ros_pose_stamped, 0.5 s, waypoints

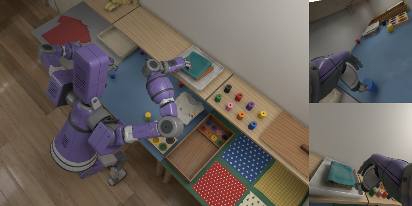R 551 -198 1285, 46 -19 -87, 81 -31 50, 30, tips 15 24 125, 21 69 125, 4 69 125, -13 70 122. L 436 351 831, 9 -10 -99, -66 73 -14, 54, tips 15 -13 125, 24 -81 125, 6 -82 125, -10 -40 66. Base. Camera -102 -640 2353, 33 33 -88, 72 -70 1
right_pose: {position: {x: 0.5513, y: -0.1977, z: 1.2849}, orientation: {x: 0.798, y: 0.545, z: 0.144, w: 0.214}}
right_gripper: {position: 0.0300}
right_thumb: {thumb_x: 0.0152, thumb_y: 0.0243, thumb_z: 0.1246}
right_index: {index_x: 0.0208, index_y: 0.0695, index_z: 0.1255}
right_middle: {middle_x: 0.0043, middle_y: 0.0692, middle_z: 0.1254}
right_ring: {ring_x: -0.0128, ring_y: 0.0697, ring_z: 0.1220}
left_pose: {position: {x: 0.4364, y: 0.3513, z: 0.8312}, orientation: {x: -0.359, y: 0.931, z: -0.065, w: 0.025}}
left_gripper: {position: 0.0535}
left_thumb: {thumb_x: 0.0149, thumb_y: -0.0132, thumb_z: 0.1245}
left_index: {index_x: 0.0237, index_y: -0.0814, index_z: 0.1254}
left_middle: {middle_x: 0.0061, middle_y: -0.0822, middle_z: 0.1252}
left_ring: {ring_x: -0.0097, ring_y: -0.0405, ring_z: 0.0656}
base: {forward: 0.0000, left: 0.0000, turn_left: 0.000}

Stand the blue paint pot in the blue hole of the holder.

right_pose: {position: {x: 0.5111, y: -0.2534, z: 1.2626}, orientation: {x: 0.718, y: 0.663, z: 0.147, w: 0.152}}
right_gripper: {position: 0.0299}
right_thumb: {thumb_x: 0.0153, thumb_y: 0.0241, thumb_z: 0.1246}
right_index: {index_x: 0.0208, index_y: 0.0694, index_z: 0.1255}
right_middle: {middle_x: 0.0043, middle_y: 0.0698, middle_z: 0.1256}
left_pose: {position: {x: 0.4374, y: 0.3587, z: 0.8120}, orientation: {x: -0.359, y: 0.931, z: -0.064, w: 0.026}}
left_gripper: {position: 0.0559}
left_thumb: {thumb_x: 0.0149, thumb_y: -0.0117, thumb_z: 0.1245}
left_index: {index_x: 0.0237, index_y: -0.0829, index_z: 0.1254}
left_middle: {middle_x: 0.0061, middle_y: -0.0826, middle_z: 0.1258}
left_ring: {ring_x: -0.0097, ring_y: -0.0404, ring_z: 0.0655}
base: {forward: 0.0000, left: -0.0001, turn_left: 0.000}
